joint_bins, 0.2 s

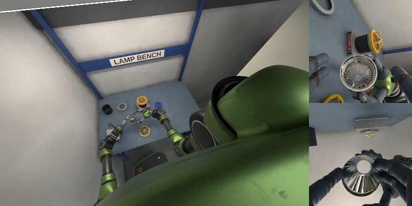R joints 8 -5 74 98 -49 152, 490 -56 126, 14 97 -19, -99 15 0, 50, tips 0 -34 145, 12 29 146, -12 37 147. L joints -5 -11 84 112 -66 42, 492 2 160, 59 -69 -41, -7 -55 83, 95, tips 0 56 146, 12 -56 147, -12 -56 147. Torso joints 781. Base. Camera 92 -34 953, 46 -26 -85, -49 -87 0

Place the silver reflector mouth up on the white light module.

128 128 128 128 128 128 71 128 128 128 128 128 128 128 128 128 116 130 120 135 136 119 176 128 125 128 128 131 128 128 131 128 128 128 128 128
